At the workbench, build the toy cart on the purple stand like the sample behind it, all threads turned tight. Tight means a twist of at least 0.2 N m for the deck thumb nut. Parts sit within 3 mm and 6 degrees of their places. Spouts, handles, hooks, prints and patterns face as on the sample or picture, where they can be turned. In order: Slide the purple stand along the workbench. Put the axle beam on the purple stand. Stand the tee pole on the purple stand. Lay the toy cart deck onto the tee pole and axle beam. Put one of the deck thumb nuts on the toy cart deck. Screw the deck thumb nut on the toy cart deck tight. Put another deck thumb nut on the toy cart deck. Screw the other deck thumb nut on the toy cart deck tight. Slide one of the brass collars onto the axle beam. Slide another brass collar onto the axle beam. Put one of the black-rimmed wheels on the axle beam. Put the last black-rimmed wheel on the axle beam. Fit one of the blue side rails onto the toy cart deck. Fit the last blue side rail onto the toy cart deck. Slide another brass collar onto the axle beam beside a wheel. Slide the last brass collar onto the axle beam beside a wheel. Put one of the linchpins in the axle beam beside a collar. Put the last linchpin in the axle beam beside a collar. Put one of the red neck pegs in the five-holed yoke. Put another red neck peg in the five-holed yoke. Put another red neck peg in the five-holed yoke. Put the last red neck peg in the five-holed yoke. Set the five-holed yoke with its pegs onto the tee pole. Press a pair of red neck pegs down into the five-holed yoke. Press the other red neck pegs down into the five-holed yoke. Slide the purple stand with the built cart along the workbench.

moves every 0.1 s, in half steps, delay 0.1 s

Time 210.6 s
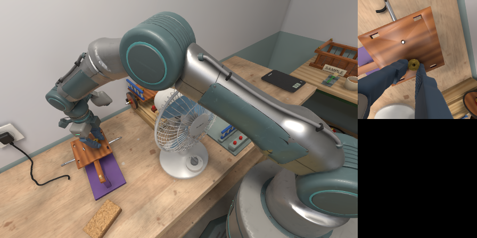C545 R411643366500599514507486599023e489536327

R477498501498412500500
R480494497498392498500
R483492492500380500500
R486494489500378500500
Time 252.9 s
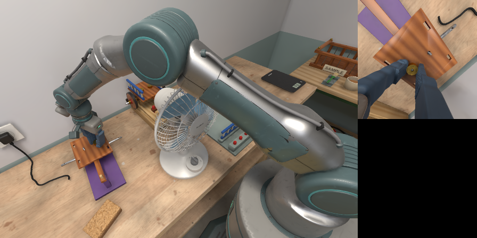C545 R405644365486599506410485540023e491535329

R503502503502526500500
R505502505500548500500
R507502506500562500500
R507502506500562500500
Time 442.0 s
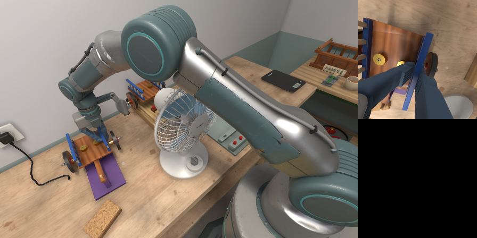C545 R415643368500600500582500557007e490534331

hold
hold
hold
hold
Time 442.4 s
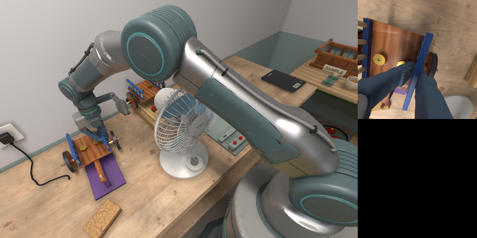C545 R415643368500600500582500557007e490534331

hold
hold
hold
hold
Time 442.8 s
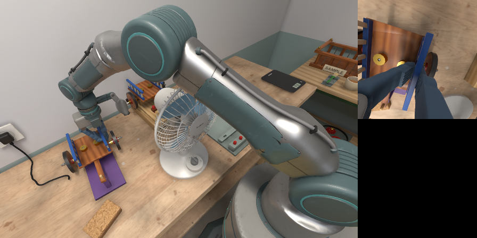C545 R415643368500600500582500557007e490534331

hold
hold
hold
R502502500500500500510
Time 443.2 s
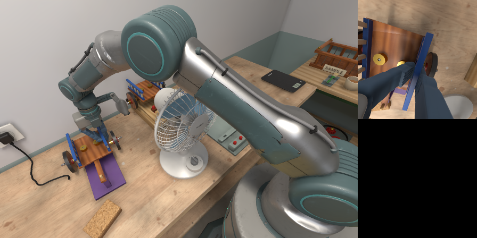C545 R415643368500600500582500557007e490534331

R502502500500500500509
hold
hold
hold
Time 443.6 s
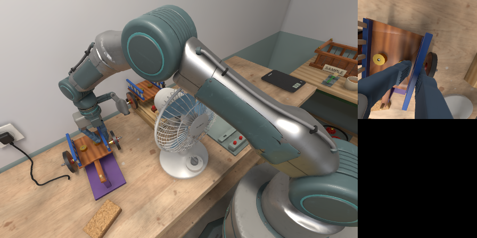C545 R415643369500600500582500557015e490534331

R504498501
R506488501
R506468501
R502448500
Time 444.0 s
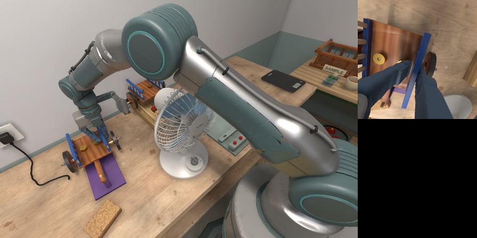C545 R416642369500600500582500557016e490534331

R502434500
R504424501
R515410506500504500500
R533404518500512498500
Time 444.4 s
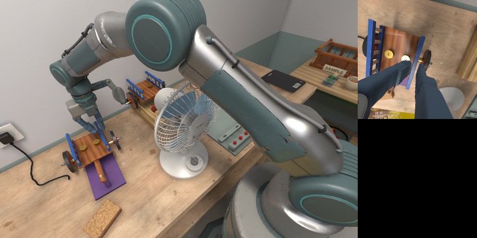C545 R416627369500600500582500557016e494528329

R567418540503526495500
R597438561504536493500
R615454571504542491500
R619464570502544490500
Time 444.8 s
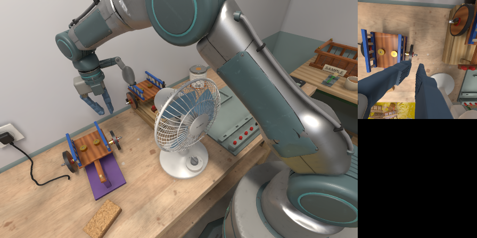C545 R430611379503600502592496539016e503518330

R623476565502542490500
R628484560502538490500
R632490551502534492500
R636498543500530492500
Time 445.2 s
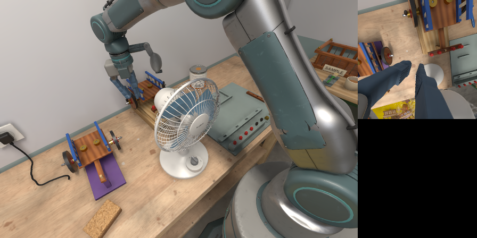C545 R455606392509600501599491512016e516510333

R637504538499524494500
R638508534499522494500
R639512528501520494500
R638516523501518494500
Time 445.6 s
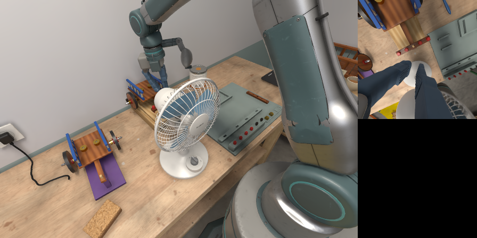C545 R483607400513599499599487494016e529504335

R639518520501516494500
R640520518499514496500
R638522515499512496500
R638524515499512496500
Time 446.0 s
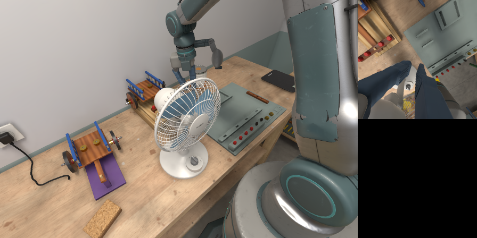C545 R512611404515599497597485483016e541499335

R639526511499512496500
R639528511501512496500
R637528511501512496500
R637530511499512496500
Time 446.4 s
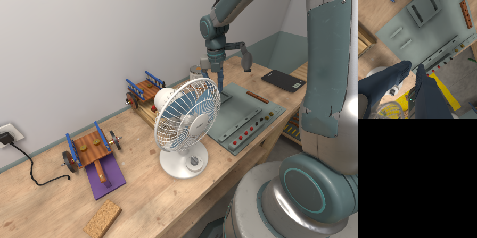C545 R540616407516599495595483474016e551498337

R637532511499514494500
R637534511499518494500
R635536510499520494500
R635540510499522494500
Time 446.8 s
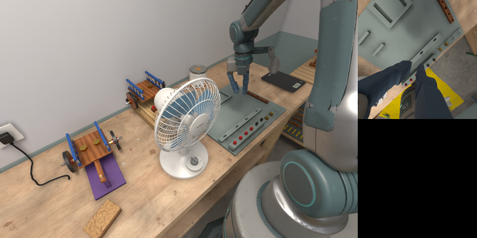C545 R568622410518598492591481463016e561499341

R634546508497528493500
R630556505496534491500
R620570503496544489500
R607582500494550488500
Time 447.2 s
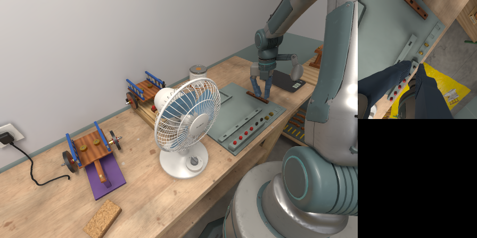C545 R594632412519597485580476445016e573505350

R580588500496542491500
R553586500497528495500
R525572500499514496500
R509556498
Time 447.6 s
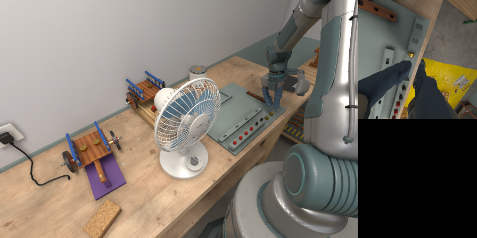C545 R609649412518596477562471427016e583517363

R498540500
R498528498
R498516498
hold
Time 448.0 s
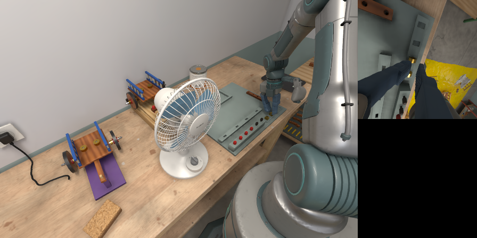C545 R610656412519595477561470427016e584522368

hold
hold
hold
hold
hold
R498500498
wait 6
R501514496500500500508
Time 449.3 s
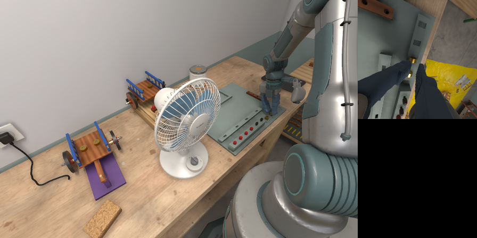C545 R609656412519595477561470427016e584522368

R501526496
R501532496
R501528496
R501518496
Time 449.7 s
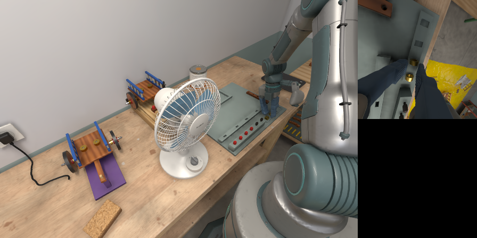C545 R610661412519595477561470427024e585525370

hold
hold
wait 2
R500504498500500500491
hold
